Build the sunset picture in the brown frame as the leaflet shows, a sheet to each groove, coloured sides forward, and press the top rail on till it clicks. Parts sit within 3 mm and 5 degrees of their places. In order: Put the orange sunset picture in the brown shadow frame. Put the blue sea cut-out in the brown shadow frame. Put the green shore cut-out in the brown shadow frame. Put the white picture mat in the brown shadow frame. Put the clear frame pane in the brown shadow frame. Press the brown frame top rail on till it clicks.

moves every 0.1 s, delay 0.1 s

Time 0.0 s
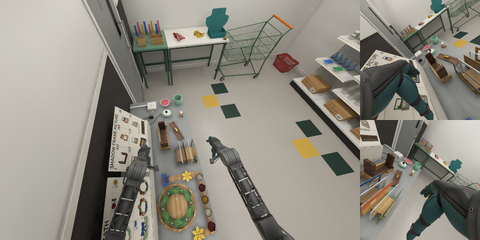C559 R549694313501600500482500598096t515488623i521606624m504606625r487607622e585643205 L449688298501600499518499402096t515512623i521394624m504394625r487393622e430645187

hold
B502500500
B509500500
B518500500
B528500500
B537500500
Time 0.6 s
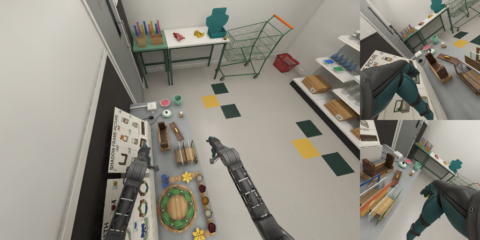C560 R552696309501600500481500598096t515488623i521606624m504606625r487607622e589645202 L452691293501600499519499402096t515512623i521394624m504394625r487393622e433648182

B546500500
B553500500
B559500500
B565500500
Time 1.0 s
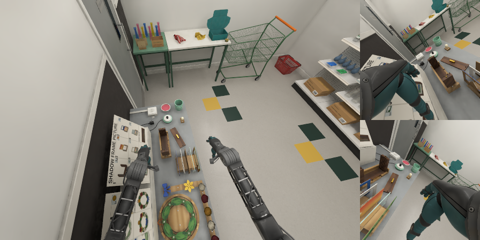C559 R550694311501600500481500598096t515488623i521606624m504606625r487607622e587643206 L450689295501600499520499402096t515512623i521394624m504394625r487393622e431646186

B570500500
B573500500
B574500500
B575500500
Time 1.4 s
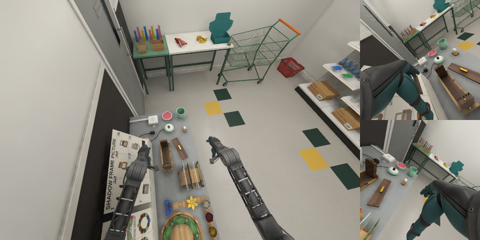C559 R550698314501600500482500598096t515488623i521606624m504606625r487607622e586646206 L450692299501600500518499402096t515512623i521394624m504394625r487393622e430649188

B575500500
B574500500
B571500500
B566500500
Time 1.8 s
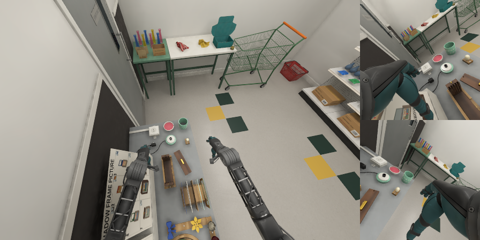C560 R553700311501600500482500598096t515488623i521606624m504606625r487607622e589649203 L453695297501600500518499402096t515512623i521394624m504394625r487393622e433652185

B561500500
B555500500
B548500500
B540500500
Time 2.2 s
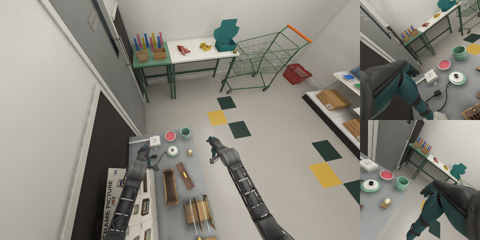C559 R550697312501600500481500598096t515488623i521606624m504606625r487607622e588646205 L450691296501600500520499402096t515512623i521394624m504394625r487393622e432649184

B531500500
B522500500
B512500500
hold
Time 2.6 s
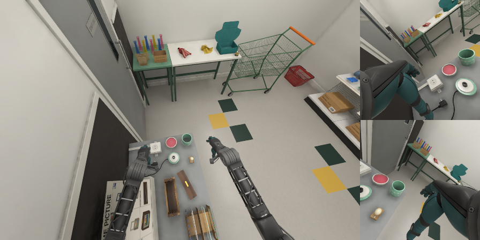C559 R557697309501600500481500598096t515488623i521606624m504606625r487607622e594646201 L458692293501600499519499402096t515512623i521394624m504394625r487393622e439649182

hold
hold
hold
hold
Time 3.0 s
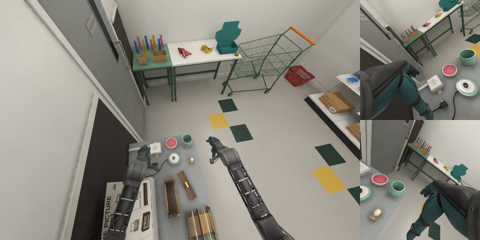C560 R550697309501600500482500598096t515488623i521606624m504606625r487607622e587646201 L451691293501600499518499402096t515512623i521394624m504394625r487393622e431649182

R499501496500498500500t500510501i500490501m500489500r500489500
R498502492500496500500t500512501i500488501m500488500r500488500
R497504483500493500500t500513501i500487500m500488500r500489500
R496506476500490501500t500512500i500489500m500488500r500488500
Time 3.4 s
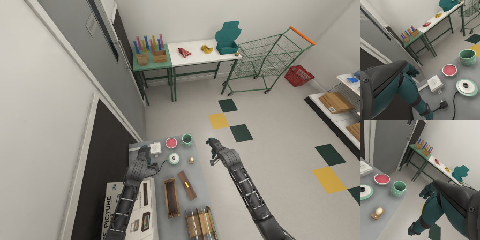C560 R550697307501600500478500598081t515499624i521594625m504596625r487596622e588645200 L451691293501600499518499402096t515512623i521394624m504394625r487393622e431649182

R495509467500485501500t500512500i500488500m500488500r500488500
R494510462500482501500t500511500i500488500m500488500r500488500
R493510459499481501500t500511500i500488500m500488500r500488500
R493510458499481501500t500510500i500488500m500488500r500488500
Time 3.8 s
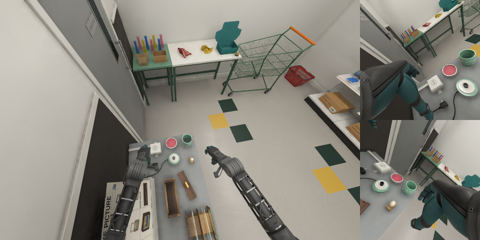C560 R548700295500600500461500592055t515511625i521581625m504582625r488583622e597640193 L451691293501600499518499402096t515512623i521394624m504394625r487393622e431649182

R493510458500481501500t500509500i500488500m500488500r500488500
R493511458500481502500t500510500i500489500m500488500r500488500
R492510458499481502500t500510500i500494500m500494500r500494500
R492510459499481501500t500500499i500498500m500499500r500496500
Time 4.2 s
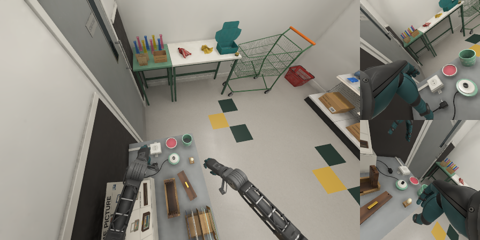C560 R544705276498600499436499576024t515525625i521564626m504565626r487565622e610631189 L451691293501600499518499402096t515512623i521394624m504394625r487393622e431649182

R492510459500481501500t501509497i500493498m500496498
R493511458500481501500t500504500i500499500m500498500
R493511458499481501500t501508499i500496499m500498500
R493511458499481501500t501516495i499491497m500495498
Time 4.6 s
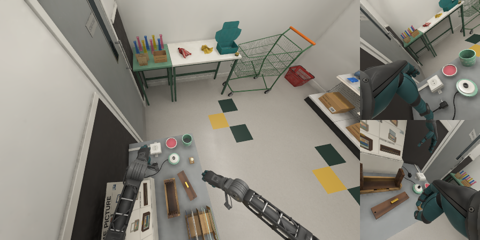C560 R541709259498600499418499557014t515532624i521560625m504562625r488563622e621623191 L451691293501600499518499402096t515512623i521394624m504394625r487393622e431649182

R493510459499481502500t499498501i500502501m500501500
R493510459500481502500m500502501
R492510459500481501500t499491503
R491510458499481501500i500502500e505497512
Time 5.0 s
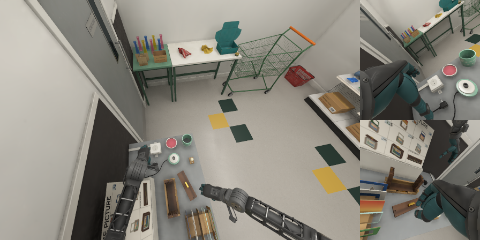C560 R538713242496600498406497533014t515533624i521561626m504562625r488563622e627618198 L451691293501600499518499402096t515512623i521394624m504394625r487393622e431649182

R492510458499481501500
R492510459500481501500
R493511459500481501500
R492511458499481501500
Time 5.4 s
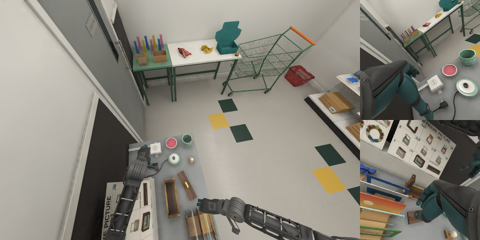C560 R535717228496600496401497510016t515532624i521562625m504563625r488563622e629617202 L451692293501600499518499402096t515512623i521394624m504394625r487393622e431649182

R492511459499481501500
R491510460499482501500
R493510464500484501500
R495509470500487501500
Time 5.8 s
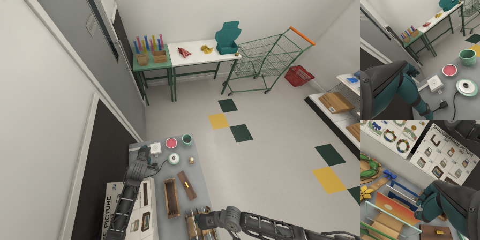C560 R532722209496600495402495481016t515532624i521562625m504563625r488563622e627620206 L451692293501600499518499402096t515512623i521394624m504394625r487393622e431649182

R497507479499490501500
R497504488499494500500
R498501495500497500500
hold
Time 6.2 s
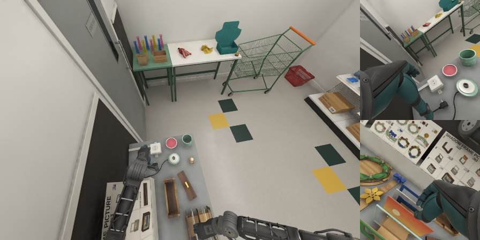C560 R530724201496600494405495469016t515532624i521562625m504563625r488563622e625623207 L451692293501600499518499402096t515512623i521394624m504394625r487393622e431649182

R501500500
hold
hold
hold
R501504499
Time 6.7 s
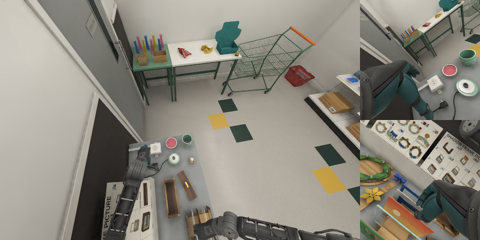C560 R530724201496600494405494469016t515532624i521562625m504563625r488563622e625623207 L451692293501600499518499402096t515512623i521394624m504394625r487393622e431649182

R502508499499501500500
R503515498
R504520498
R503519498
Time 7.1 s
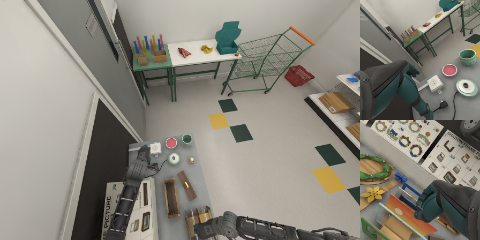C560 R531728201496600493405494470016t515532624i521562625m504563625r488563622e624624207 L451692293501600499518499402096t515512623i521394624m504394625r487393622e431649182

R501513499
R500506500
R500502500
hold
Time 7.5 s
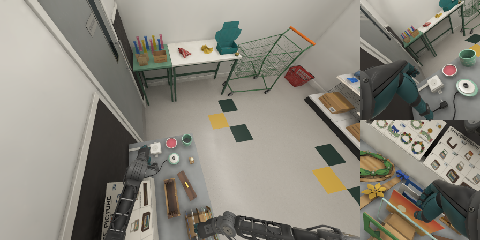C560 R532733200496600493405494470016t515532624i521562625m504563625r488563622e622627208 L451692293501600499518499402096t515512623i521394624m504394625r487393622e431649182

Rt500505500i500495500m500495500r500494500
hold
Rt500505500i500495500m500495500r500494500
Rt500505500i500495500m500495500r500494500
Rt500504500i500495500m500495500r500494500
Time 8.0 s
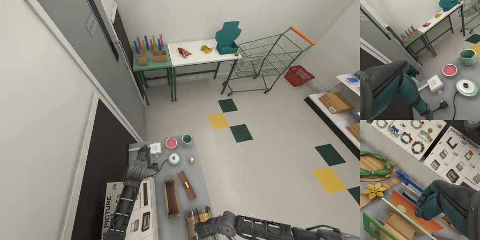C560 R532733200496600493405494470005t515537624i521557626m504557626r487556622e622627209 L451692293501600499518499402096t515512623i521394624m504394625r487393622e431649182

Rt500505500i500494500m500494500
Rt500503499i500498499m500500499r500496499
Rt501507497i500496498m500500499
Rt501511495i499494496m500499498
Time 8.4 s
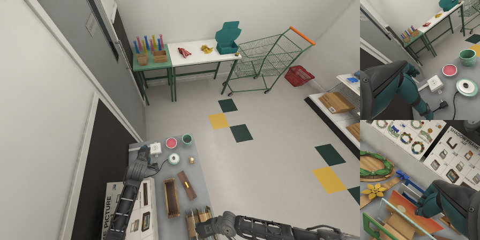C560 R532733200496600493405494470000t515538625i521553626m504553625r487550622e622627208 L451692293501600499518499402096t515512623i521394624m504394625r487393622e431649182

Ri500496497r500499500
Rt501512496i500493497m500497499
Rt501511497r501498499
Rr501497499
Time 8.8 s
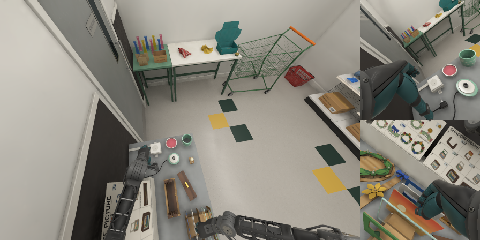C560 R532733200496600493405494470000t515540624i522554626m504553624r487550622e622627209 L451692293501600499518499402096t515512623i521394624m504394625r487393622e431649182

hold
R500497500
R500492500
R500483500e507492492
R500471500
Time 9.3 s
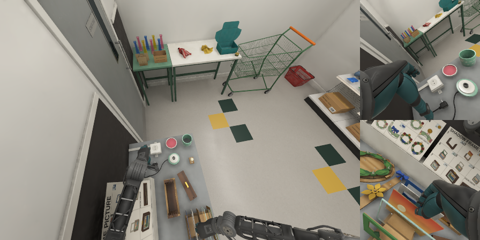C560 R532732200496600493405494470000t515539624i522554626m504552625r488550622e622626208 L451692293501600499518499402096t515512623i521394624m504394625r487393622e431649182

R500459500500501500500
R500449501
R500444500
R500442500
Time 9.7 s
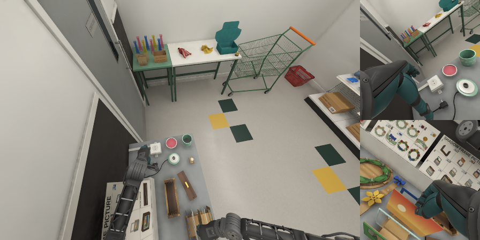C560 R532719200496600493405494470000t516539624i522554626m504552625r488550622e628619205 L451692293501600499518499402096t515512623i521394624m504394625r487393622e431649182

R498445502
R495452505
R486464511
R475478519499499500500
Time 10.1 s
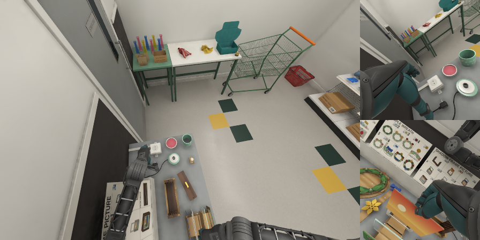C560 R531694201496600493405494470000t516539624i522554626m504552625r488549622e635609206 L451692293501600499518499402096t515512623i521394624m504394625r487393622e431649182

R463489527
R456496532499499500500e463548499
R453500533498499500500
R452500534
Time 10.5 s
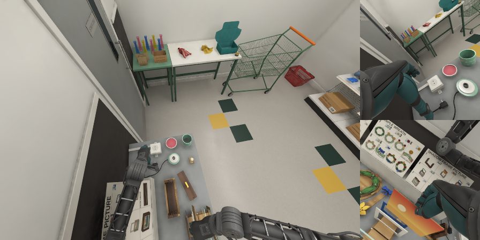C560 R518689211496600492405494470000t516539624i522554626m504552625r488549622e626621206 L451692293501600499518499402096t515512623i521394624m504394625r487393622e431649182

R453500535499499500500
R453500535499499500500
R453500535
R453500534499499500500t500511497i499491497
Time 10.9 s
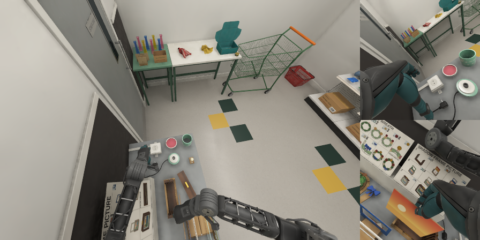C560 R499689225497599490405494468000t516539624i522554626m504552625r488549622e607638212 L451691293501600499518499402096t515512623i521394624m504394625r487393622e431649182

R458501531
R465504526
R476507518500500501500
R487510509e485504502
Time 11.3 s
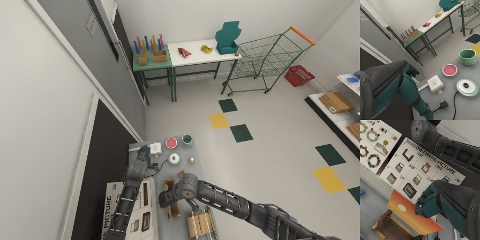C560 R482690237497599489406493468000t515539625i522554626m504552625r488549622e588646222 L451691293501600499518499402096t515512623i521394624m504394625r487393622e431649182

R496509503
R500506500
R500501500500500500500
R500500500
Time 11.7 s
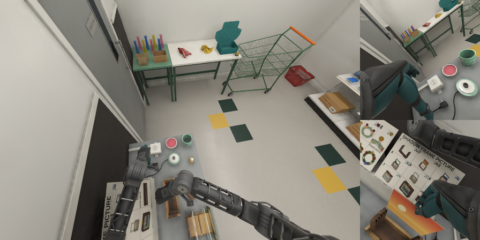C560 R478693240496599489406493468000t515539625i522554626m504552625r488549622e584647223 L451691293501600499518499402096t515512623i521394624m504394625r487393622e431649182

hold
hold
hold
R499503501499500498500
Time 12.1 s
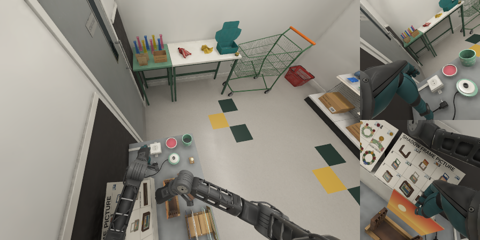C560 R478693240496599489406493468000t515539625i522554626m504552625r488549622e584647223 L451691293501600499518499402096t515512623i521394624m504394625r487393622e431649182

R498505501499500496500
R497506501499500496500
R498505501499501497500
R499505501
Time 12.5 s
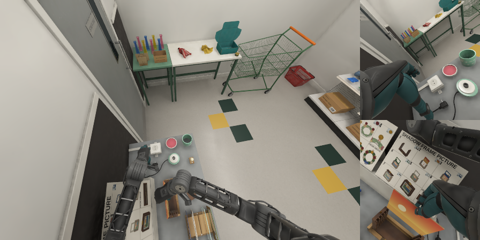C560 R478695240501599487405496468000t515539625i522554626m504552625r488549622e582648224 L451691293501600499518499402096t515512623i521394624m504394625r487393622e431649182

R499505501
R500506502
R500507503
R500507501502500500500
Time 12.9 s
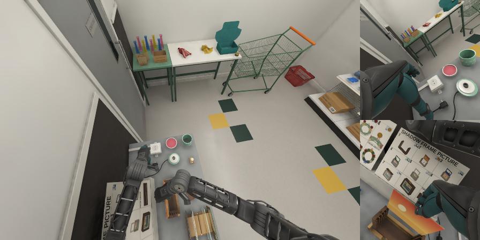C560 R478697241501599487405497468000t515539625i522554626m504552625r488549622e581648224 L451691293501600499518499402096t515512623i521394624m504394625r487393622e431649182

R500507497504500500500
R501505495504500501500
R501503496
hold
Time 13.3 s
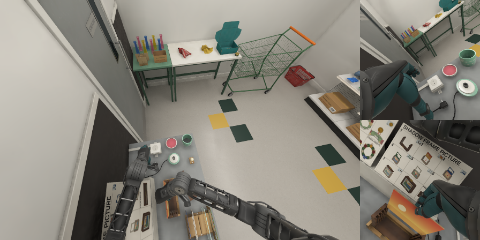C560 R478700240501600491405498468000t515539625i522554626m504552625r488549622e582648223 L451691293501600499518499402096t515512623i521394624m504394625r487393622e431649182

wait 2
R500500500
hold
R500502500
R500506499501500500500
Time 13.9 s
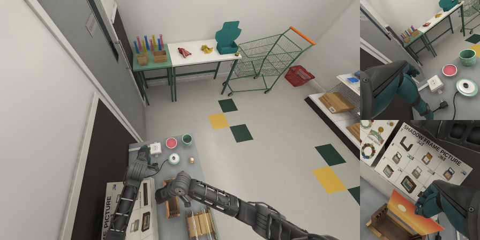C560 R478700240501600491405498468000t515539625i522554626m504552625r488549622e582648222 L451691293501600499518499402096t515512623i521394624m504394625r487393622e431649182

R500512498502500500500
R500518497
R500526498501500501500
R501534499
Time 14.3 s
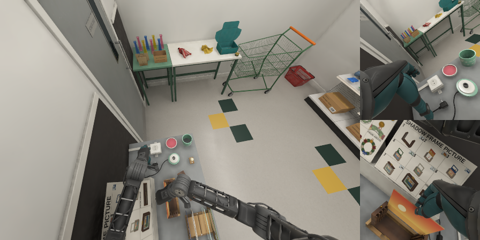C560 R478705239501600493405498468000t515539625i522554626m504552625r488549622e582648222 L451691293501600499518499402096t515512623i521394624m504394625r487393622e431649182

R501539499
R500540499
R500537500501500500500
R500530500
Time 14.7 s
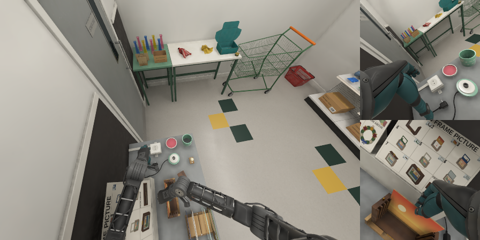C560 R478719239500600493405498468000t515539625i522554626m504552625r488549622e580648221 L451691293501600499518499402096t515512623i521394624m504394625r487393622e431649182

R500522500
R500515500
R500509500t500506498i499495498m500499500r500499499
Rt500501500i500499500m500499500r500499500
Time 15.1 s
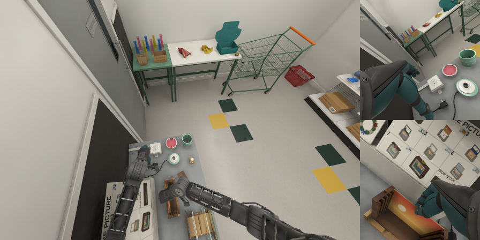C560 R478730239500600494405498468000t515539625i522554626m504552625r488549622e577649222 L451691293501600499518499402096t515512623i521394624m504394625r487393622e431649182

Rt500498500i500502500m500502500r500502500
Rt500496500i500504500m500505500r500505500
Rt500491499i500513500m500510500r501510500
Rt500493499i500509499m500508500r500508499
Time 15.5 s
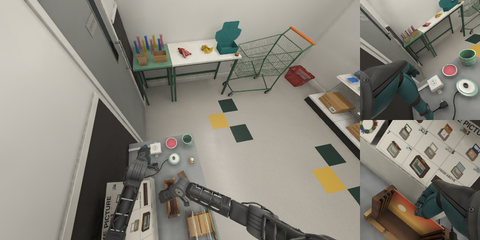C560 R478730239500600494405498468006t515536625i522557626m504556625r488553622e577649222 L451691293501600499518499402096t515512623i521394624m504394625r487393622e431649182

Rt500496499i500504499r500508500
Rt499500500i499499499
Rt500501500
Rt500501500
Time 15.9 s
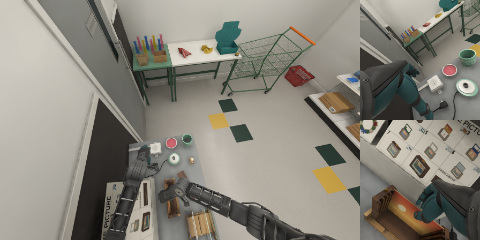C560 R478730239500600494405498468017t515531624i521563625m504562625r488563622e577649222 L451691293501600499518499402096t515512623i521394624m504394625r487393622e431649182

Ri500499500
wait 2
R500495500
R500490500
R501481498
R504476495e511499493
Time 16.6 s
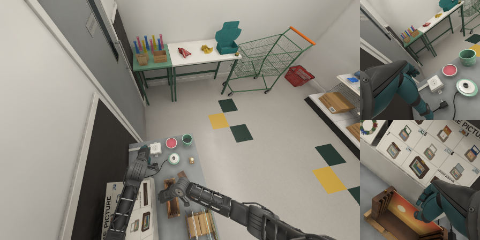C560 R478729239500600494405498468016t515531624i521562625m504562625r488563622e577649222 L451691293501600499518499402096t515512623i521394624m504394625r487393622e431649182

R510478488e517497488
R517486480e522496484
R526493470499500501500
R531498464499501501500
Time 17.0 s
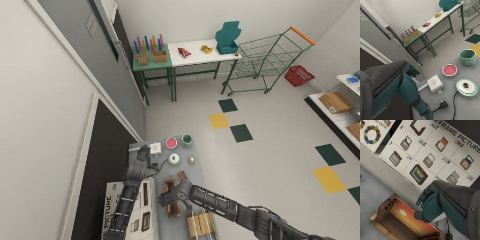C560 R482720234500600494405498468016t515531624i521562625m504562625r488563622e584648218 L451691293501600499518499402096t515512623i521394624m504394625r487393622e431649182

R535501459
R535501458500501501500
R536500458
R536501459500501501500
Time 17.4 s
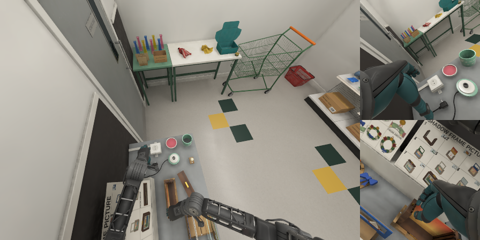C560 R493719221499600493405497469016t515531624i521562625m504562625r488563622e598643208 L451691293501600499518499402096t515512623i521394624m504394625r487393622e431649182

R534502460
R532506463500501501500
R524512471e515487488
R516519480e506494493
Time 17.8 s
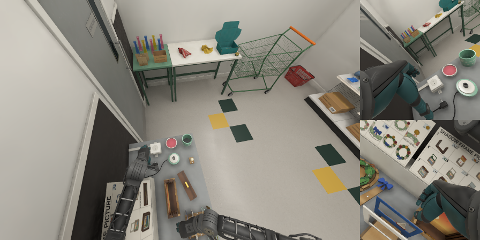C560 R509720202497600493405495470016t515531624i521562625m504562625r488563622e611634200 L451691293501600499518499402096t515512623i521394624m504394625r487393622e431649182

R508519490e499500498
R504514497e497502501
R500507500e497502502
R499503500e499501501
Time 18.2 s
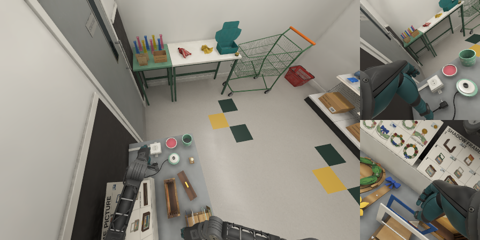C560 R513727197497600494405495470016t515531624i521562625m504562625r488563622e612633199 L451691293501600499518499402096t515512623i521394624m504394625r487393622e431649182

R500501500e500501500
hold
hold
hold
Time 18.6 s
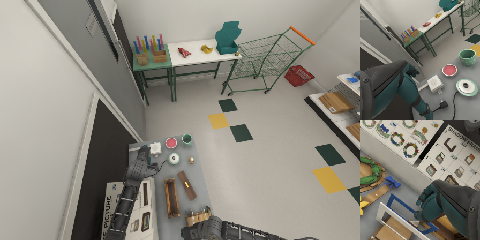C560 R513727197497600494405495471016t515531624i521562625m504562625r488563622e612633199 L451691293501600499518499402096t515512623i521394624m504394625r487393622e431649182

R500505500499499500500
R500510500
R499513500
R500513499
R500508500500500501500
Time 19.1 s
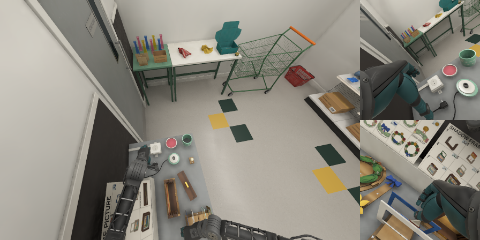C560 R513731197497600493405495470016t515531624i521562625m504562625r488563622e610635201 L451691293501600499518499402096t515512623i521394624m504394625r487393622e431649182

R500503501
hold
Rt500504500i500495500m500496500r500495500
hold
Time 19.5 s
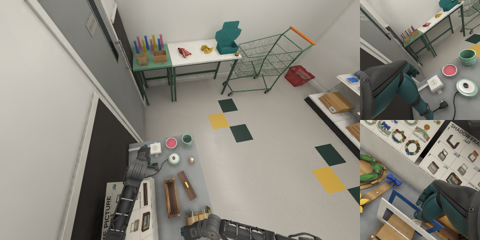C560 R513733197496600493405494470016t515531624i521562625m504562625r488563622e610635202 L451691293501600499518499402096t515512623i521394624m504394625r487393622e431649182

Rt500504500i500495500m500496500r500494500
Rt500504500i500495500m500496500r500494500
Rt500504500i500495500m500496500r500494500
Rt500504500i500494500m500496500r500495500
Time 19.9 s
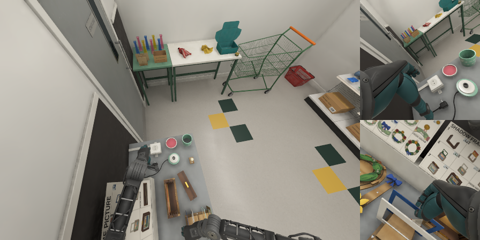C560 R513733197496600493405494470006t515536624i521556626m504557625r488556622e610635202 L451691293501600499518499402096t515512623i521394624m504394625r487393622e431649182

Rt500501500i500498500m500496500
Rt500501499i500497499m500501500r500496500
Rt500506498i500495498m500501500
Rt501510497i499494498m500500499
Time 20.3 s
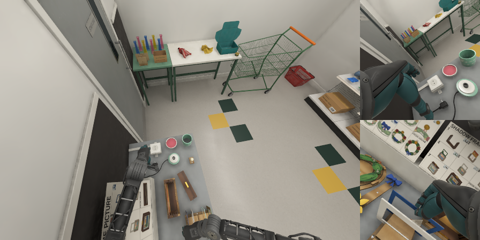C560 R513733197496600493405494470001t515537625i521553626m504553625r488551622e610635202 L451691293501600499518499402096t515512623i521394624m504394625r487393622e431649182

Rr500498499
hold
hold
R500495500i500494497r501497499
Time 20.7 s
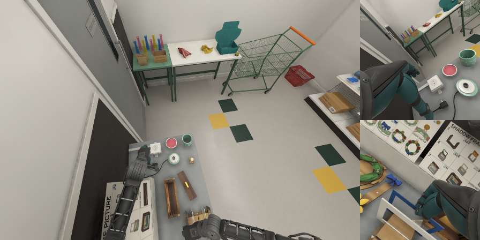C560 R513733197496600493405494470000t515538624i520553626m504553624r487549622e610635202 L451691293501600499518499402096t515512623i521394624m504394625r487393622e431649182

R500488500
R500477500
R500466500
R501455500e515485489
